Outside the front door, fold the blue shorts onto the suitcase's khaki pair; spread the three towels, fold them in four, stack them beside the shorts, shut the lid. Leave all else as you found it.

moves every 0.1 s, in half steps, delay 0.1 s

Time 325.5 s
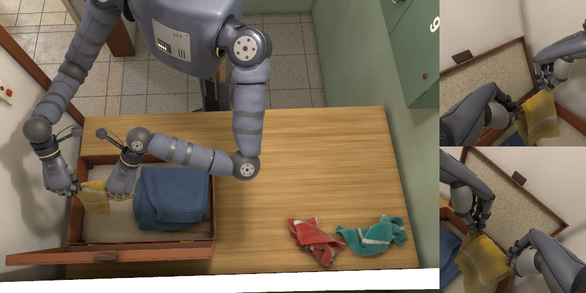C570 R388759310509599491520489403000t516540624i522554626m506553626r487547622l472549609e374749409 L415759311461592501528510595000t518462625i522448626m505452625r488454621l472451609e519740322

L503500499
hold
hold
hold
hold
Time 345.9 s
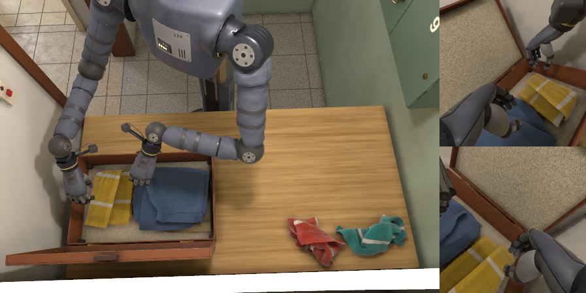C570 R380805316506600496518495402026t515526625i521567625m504568625r487568622l472570609e383761420 L425799333478597503536506593027t515474624i521432625m504432625r487432622l473431609e524759341

R508472452499502502500 L546454490499506494500e536476476
R507476461499504502500 L534464492498504496500e528482483
R505482475 L523474494499502497500
R502492489 L511488498499502497500
R499498497
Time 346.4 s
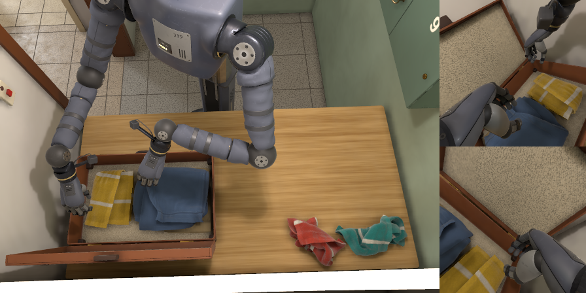C570 R382799306504600496516495401026t515526625i521567625m504568625r487568622l472570609e385757410 L435789330481598502540505592027t515474624i521432625m504432625r487432622l473431609e533753335

L499500502500500500500
hold
R500502500 L500502500
R502512501e500512500 L500512500e500512500
R502526501e500528500 L500526500e498528499
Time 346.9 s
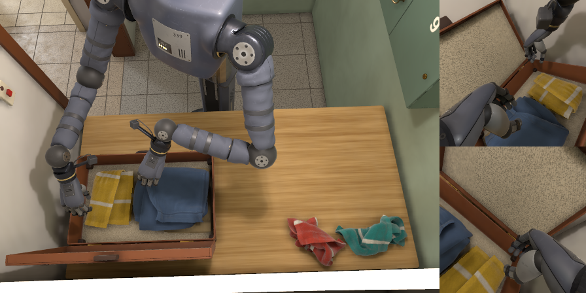C570 R382799306504600495516495401026t515526625i521567625m504568625r487568622l472570609e385757409 L435789330482598502540506592027t515474624i521432625m504432625r487432622l473431609e533753335

R500540500e500540500 L500542500e500540500
R498550499e500542500 L500550500e501544503
R500550500e500542500 L500550500e501544503
R500544500e502542501 L500544500e502542501
R500540500e500542500 L502542501e500542500
